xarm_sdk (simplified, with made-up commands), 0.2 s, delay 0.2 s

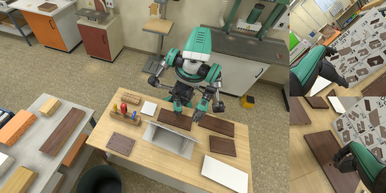R 478 86 65, 0 0 -100, 74 67 0, 0, tips 15 39 124, 24 52 125, 6 54 125, -10 41 62, -21 40 56. L 555 219 261, 34 0 -94, -94 0 -34, 96, tips 15 12 123, 21 -106 124, 4 -106 125, -13 -107 122, -28 -104 102. Base. Camera 1233 171 1209, -52 -30 -80, -53 85 3
right.set_servo_cartesian([477.9, 86.3, 65.1, -180.0, 0.0, 132.3])
right.set_gripper_position(0)
right.move_thumb(14.7, 39.4, 123.8)
right.move_index(24.0, 52.3, 125.4)
right.move_middle(6.3, 53.8, 124.9)
right.move_ring(-9.5, 40.9, 62.3)
right.move_little(-20.9, 40.1, 56.1)
left.set_servo_cartesian([555.3, 218.8, 260.6, -159.8, -0.1, -90.0])
left.set_gripper_position(850)
left.move_thumb(15.1, 12.0, 123.1)
left.move_index(21.1, -105.7, 124.2)
left.move_middle(4.0, -106.2, 125.3)
left.move_ring(-12.5, -106.9, 121.5)
left.move_little(-28.1, -104.4, 102.2)
base.move(0.0, 0.0, 0.0)

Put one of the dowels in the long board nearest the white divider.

right.set_servo_cartesian([472.6, 82.1, 55.2, -183.0, -1.7, 132.3])
right.move_thumb(14.9, 42.3, 123.1)
right.move_index(23.3, 50.0, 124.6)
right.move_middle(6.2, 52.9, 124.3)
right.move_ring(-9.6, 41.1, 62.2)
right.move_little(-20.5, 39.6, 56.1)
left.set_servo_cartesian([555.3, 218.7, 260.6, -159.8, -0.1, -90.0])
base.move(-0.1, 0.1, 0.0)
